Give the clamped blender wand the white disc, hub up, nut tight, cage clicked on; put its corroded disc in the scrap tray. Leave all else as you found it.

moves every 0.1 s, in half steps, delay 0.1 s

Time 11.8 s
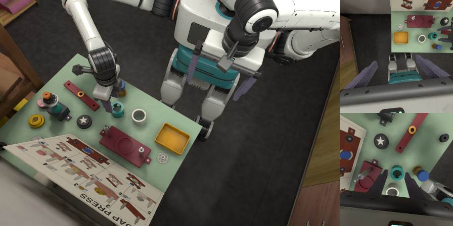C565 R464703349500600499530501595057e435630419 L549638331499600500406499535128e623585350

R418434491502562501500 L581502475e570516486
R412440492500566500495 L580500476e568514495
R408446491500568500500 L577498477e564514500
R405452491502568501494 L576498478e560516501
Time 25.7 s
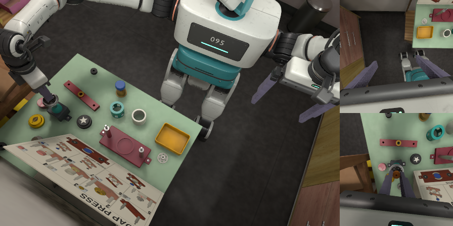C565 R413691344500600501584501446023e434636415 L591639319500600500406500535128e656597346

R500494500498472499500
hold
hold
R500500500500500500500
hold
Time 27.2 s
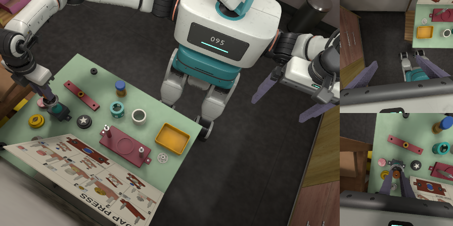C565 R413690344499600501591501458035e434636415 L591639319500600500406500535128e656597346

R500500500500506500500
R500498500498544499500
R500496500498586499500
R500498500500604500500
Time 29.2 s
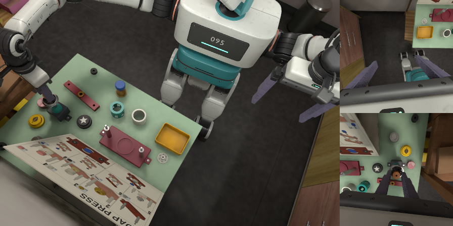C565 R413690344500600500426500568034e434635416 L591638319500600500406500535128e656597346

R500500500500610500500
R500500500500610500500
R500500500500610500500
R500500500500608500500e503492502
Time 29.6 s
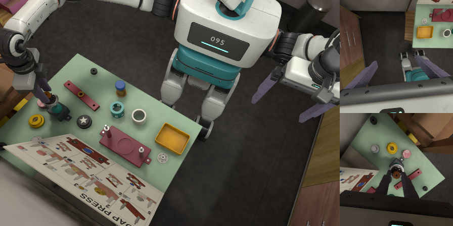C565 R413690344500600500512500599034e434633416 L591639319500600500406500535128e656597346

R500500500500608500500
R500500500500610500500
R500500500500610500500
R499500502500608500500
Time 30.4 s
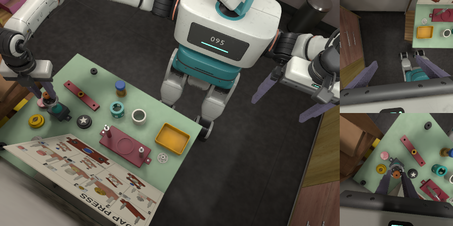C565 R413691344500600500600500501034e435631416 L591638319500600500406500535128e656597346

R500500500500500500466
hold
hold
hold
hold
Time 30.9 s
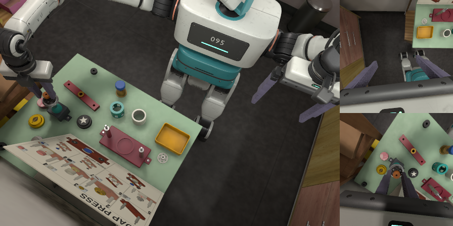C565 R413691344500600500600500501024e435631416 L591638319500600500406500535128e656597346

hold
R500500500500494500500
R500500500500458500500
R500498500500416500500
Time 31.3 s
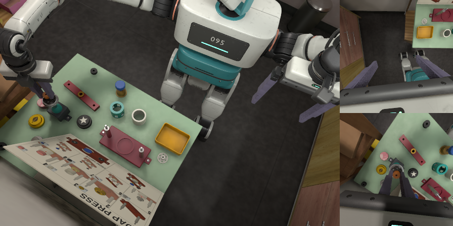C565 R413691344500600500600500503023e435631416 L591638319500600500406500535128e656597346

R499498502500396500500
R499496502500392500500
R499496502500390500500
R498494499500390500500
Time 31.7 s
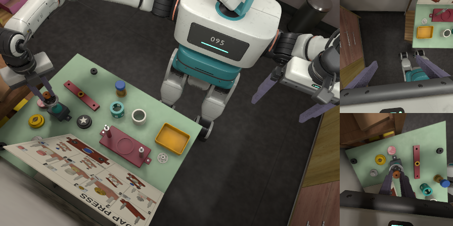C565 R414691344500600500566500575023e434633416 L591639319500600500406500535128e656597346

R498494499500392500500e503494500
R498494499500392500500
R498494499500390500500
R498494499500390500500
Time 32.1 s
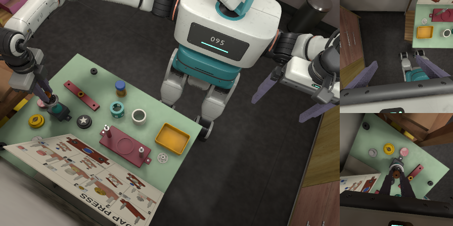C565 R414690345500600500489500599023e434633416 L591638319500600500406500535128e656597346

R498494499502390501500
R498494499500390503500
R498494499499390502500
R498494499499392502500e500498497
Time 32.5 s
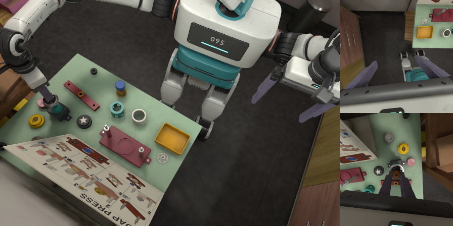C565 R414690345501600500418500558023e434635416 L591638319500600500406500535128e656597346

R498494499499392502500
R500494497499390502500
R500494497499390502500
R500494497499390502500e501496498
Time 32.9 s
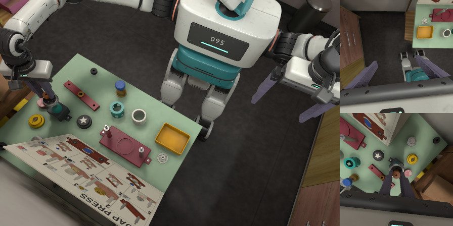C565 R413690345500600500402500479023e434635416 L591638319500600500406500535128e656597346

R500494497499390502500
R500494497499390502500
R501494498499390502500
R501494498500390500500
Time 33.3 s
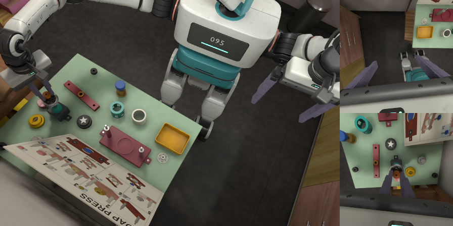C565 R413690345500600501450500413023e434636415 L591638319500600500406500535128e656597346

R501494498500390500500
R501494498498390499500e500496503
R501494498498390499500
R501494498500392500500
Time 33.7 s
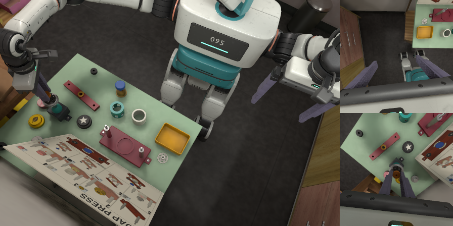C565 R413690344500600500531501405023e434636415 L591638319500600500406500535128e656597346

R500494500500392500500
R500494500498396499500
R500494500500432500500
R500494500500474500500
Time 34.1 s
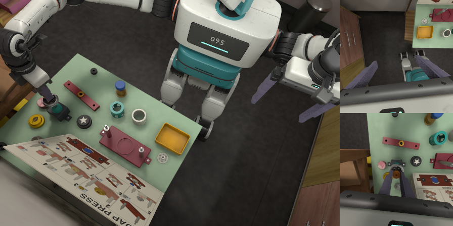C565 R413690344500600500585500448023e434637415 L591639319500600500406500535128e656597346

hold
hold
R500500500500500500500
hold
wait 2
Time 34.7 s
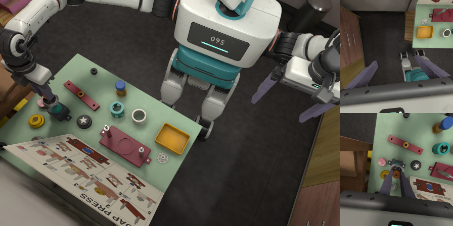C565 R413690344499600500591501459023e434637415 L591638319500600500406500535128e656597346

hold
hold
hold
hold
hold
R500500500500500500511
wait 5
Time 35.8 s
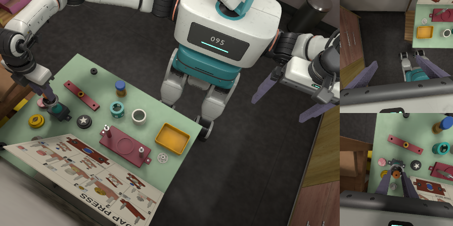C565 R413690344499600500591501459034e434637415 L591639319500600500406500535128e656597346

R500498500500526500500
R500496500498570499500
R500496500498600499500
R500498500500608500500
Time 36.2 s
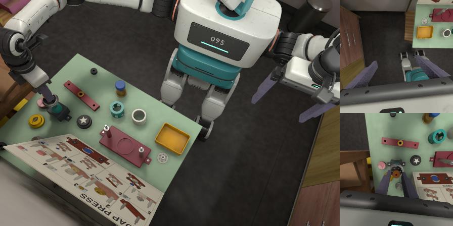C565 R413690344500600500564500423034e434637415 L591638319500600500406500535128e656597346

R500500500500610500500
R500500500500610500500e502494501
R500502500500608500500
R500500500500608500500
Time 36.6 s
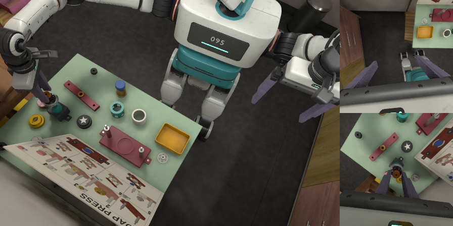C565 R413690344499600500496500400034e434637415 L591639319500600500406500535128e656597346

R500500500498610499500
R500500500498610499500
R502502501500610500500e502490501
R500500500500608500500
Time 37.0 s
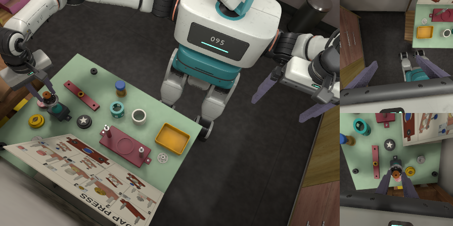C565 R413690345500600500417500444034e434636415 L591638319500600500406500535128e656597346

R500498500500608500500
R500500500500610500500
R500502500500610500500
R500502500500608500500
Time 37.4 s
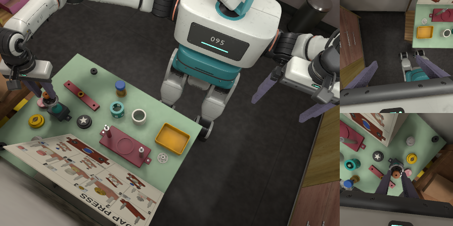C565 R413690344500600500401500514034e434635415 L591638319500600500406500535128e656597346

R500500500500608500500
R500500500500610500500e502492504
R500500500499610502500
R500500500500608500500
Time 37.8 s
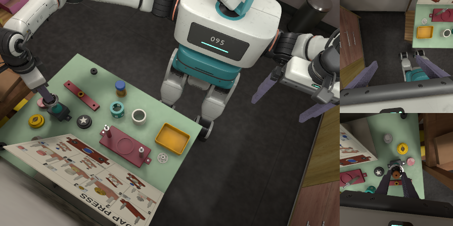C565 R413690344500600500452500588034e434635416 L591638319500600500406500535128e656597346

R500500500500610500500
R500500500500610500500
R500500500500608500500
R500500500500608500500e502494501
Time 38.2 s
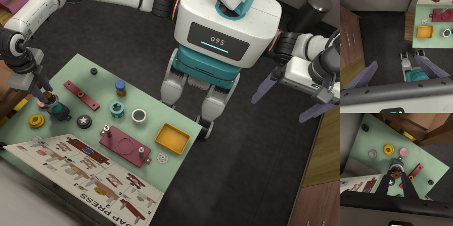C565 R413690344500600500533500594034e434635416 L591639319500600500406500535128e656597346

R500500500500584500500
R500500500500540500500
R500502500500510500500
hold
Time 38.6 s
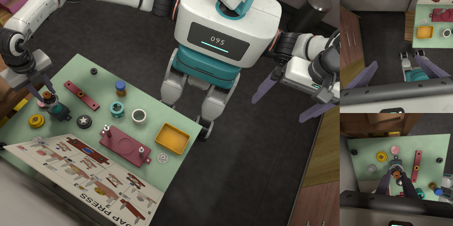C565 R413690344500600500566500575034e434634416 L591639319500600500406500535128e656597346

R500500500500500500466
hold
hold
hold
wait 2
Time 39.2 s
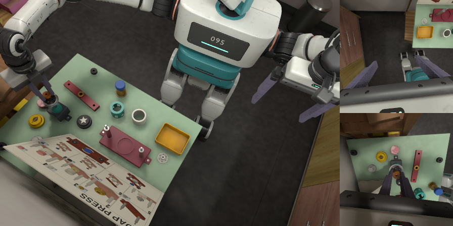C565 R413690345500600500566500575023e434634416 L591638319500600500406500535128e656597346

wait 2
R500500500500474500500
R500498500500430500500
R500498500500402500500
R500496500500392500500
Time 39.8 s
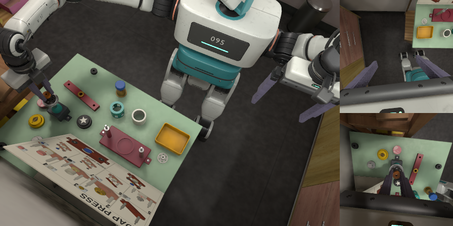C565 R413690345500600500537500593023e434635416 L591638319500600500406500535128e656597346

R500496500500390500500e502496501
R500496500500392500500
R498494499500392500500
R498494499500390500500
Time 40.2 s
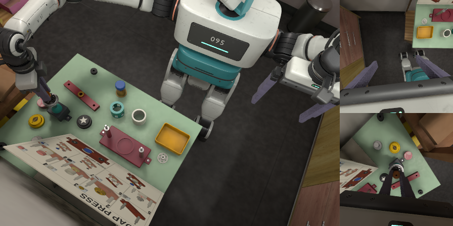C565 R413690345500600500466500594023e434635416 L591639319500600500406500535128e656597346

R500494500500390500500
R500494500500390500500
R500494500500390500500e501496498
R498494499500392500500
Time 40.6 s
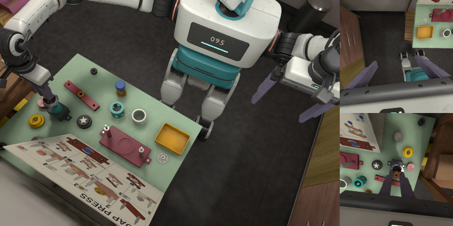C565 R413690345500600500404500528023e434636416 L591638319500600500406500535128e656597346

R498494499500392500500
R500494500500390500500
R500494500500390500500
R500494500500390500500
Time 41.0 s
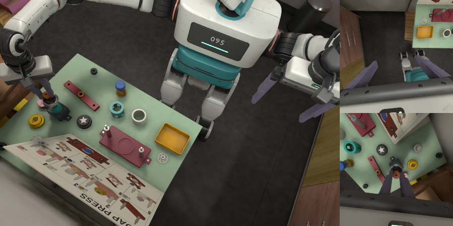C565 R413690345500600500415500448023e434637415 L591638319500600500406500535128e656597346

R500494500500392500500e501494498
R500494500500392500500
R500494500500390500500
R500498500500390500500
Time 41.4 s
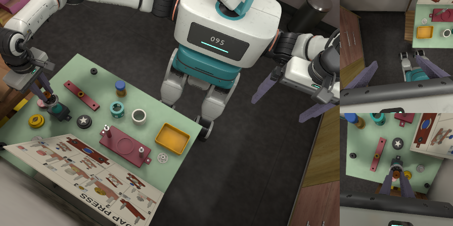C565 R413689344500600500481500402023e434636415 L591638319500600500406500535128e656597346

R500502500502390501500
R500502500502390501500
R500502500500392500500e500498500
R500502500500392500500
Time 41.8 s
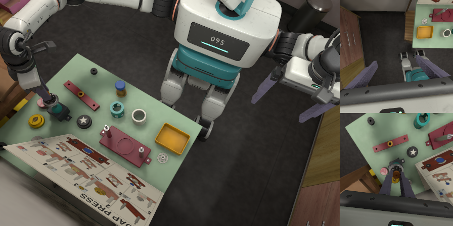C565 R413689344499600500552500415023e434637415 L591639319500600500406500535128e656597346

R500500500500416500500
R500500500500460500500
R500500500500490500500
hold
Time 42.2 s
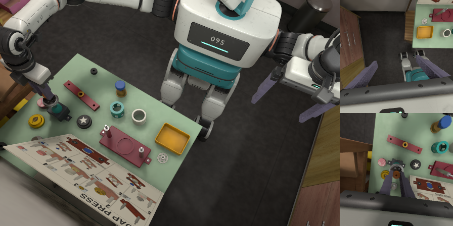C565 R413689344500600500591500458023e434637415 L591639319500600500406500535128e656597346

hold
R500488500
R503476502
R519478512500506500500
